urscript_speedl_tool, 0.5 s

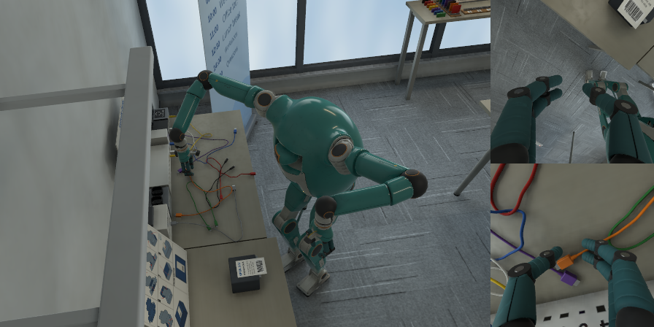R -350 1538 1592, 14 99 1, -12 3 -99, 29, tips 0 -23 146, 12 22 147, -12 23 147. L 200 1326 945, -4 100 4, -62 -5 79, 30, tips 0 24 145, 12 -23 146, -12 -23 146. Base. Camera 2312, -3 69 73, 100 5 0

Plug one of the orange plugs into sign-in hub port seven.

speedl(in_tool([0.007, -0.002, -0.064, 0.01, -0.32, 0.18]), a=5) # right
rq_move(197) # right
set_thumb([0.000, 0.000, 0.000]) # right
set_index([0.000, 0.000, 0.000]) # right
set_middle([0.000, 0.000, 0.000]) # right
speedl(in_tool([0.000, 0.000, 0.000, 0.00, 0.00, 0.00]), a=5) # left
rq_move(194) # left
set_thumb([0.000, 0.000, 0.000]) # left
set_index([0.000, 0.000, 0.000]) # left
set_middle([0.000, 0.000, 0.000]) # left
set_base([0.000, 0.000, 0.000])
